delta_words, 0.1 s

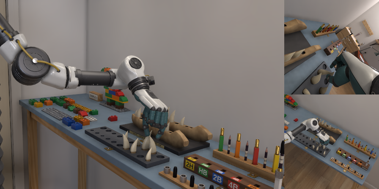R 48 315 940, -8 98 -19, 82 -5 -57, 12, tips 15 28 124, 15 66 126, 6 43 74, -9 40 66, -21 39 59. Base. Camera 1195, 1 20 98, 100 -4 0

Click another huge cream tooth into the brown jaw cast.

R left 1 down 3 tipaway 0t500500500i500500500m500500500r500500500l501500500 B500500500
